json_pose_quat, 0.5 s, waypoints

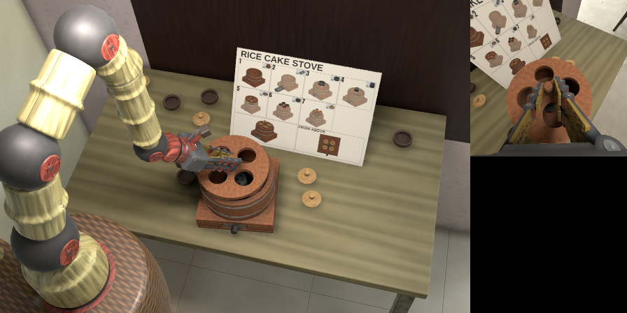R 520 -86 999, 56 -36 -75, -54 -84 0, 21. Base. Camera -135 -641 2368, 41 34 -85, 53 -84 -8
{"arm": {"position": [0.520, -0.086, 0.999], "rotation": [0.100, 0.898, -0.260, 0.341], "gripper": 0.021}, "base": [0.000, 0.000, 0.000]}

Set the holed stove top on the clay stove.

{"arm": {"position": [0.523, -0.091, 1.000], "rotation": [0.105, 0.896, -0.261, 0.344], "gripper": 0.011}}
